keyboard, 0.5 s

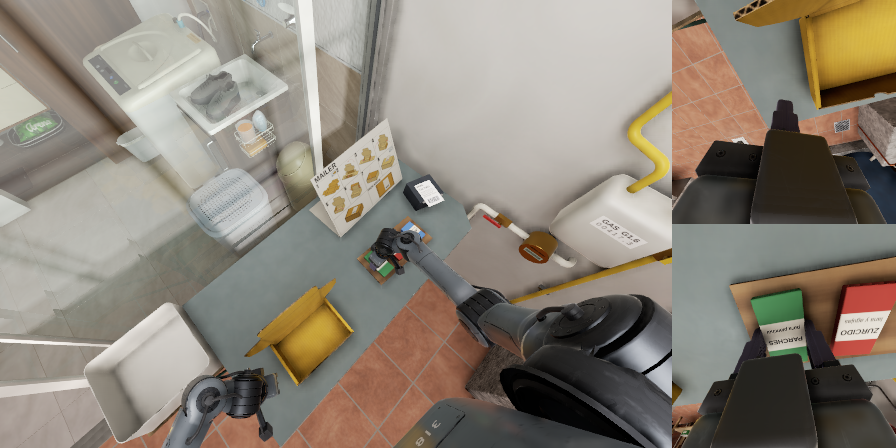R 169 992 333, 0 100 0, 74 0 68, 56. L -195 872 -73, 0 100 0, 97 0 26, 0. Base. Camera 1894, 0 89 45, 100 0 0

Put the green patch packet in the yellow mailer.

R> a20 r57 s34 q13 x10
